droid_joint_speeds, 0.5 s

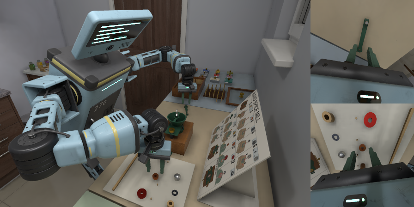R joints 124 48 -95 105 92 -87 131, 508 -243 60, 0 0 -100, -96 -26 0, 39. L joints 133 62 -107 112 94 -83 -21, 472 320 59, 0 0 -100, -94 -34 0, 30. Torso joints 375. Base. Camera 704 -645 577, -37 80 -48, 91 41 -3

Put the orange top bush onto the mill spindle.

[-0.11, 0.00, -0.03, -0.01, -0.10, 0.10, 0.00, 0.65, 0.00, 0.00, 0.00, 0.00, 0.00, 0.00, 0.00, 0.72, 0.000, 0.000, 0.000, 0.000]
